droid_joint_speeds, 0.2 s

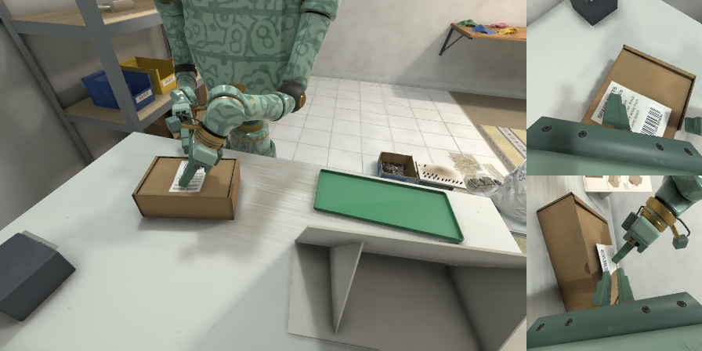R joints -14 8 -24 117 7 -21 -84, 418 -63 919, 88 43 -22, 22 5 98, 12. L joints 28 -8 -21 86 47 -94 -12, 528 -20 899, 35 -47 -81, -88 -45 -13, 0. Torso joints 385. Base. Camera 903 255 1297, -73 -15 -66, -22 98 1

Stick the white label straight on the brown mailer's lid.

[0.07, 0.57, 0.30, 0.46, 0.72, -0.51, 0.21, 0.89, -0.05, -0.02, 0.02, 0.25, 0.06, -0.26, 0.15, 1.00, 0.000, 0.000, 0.000, 0.00]
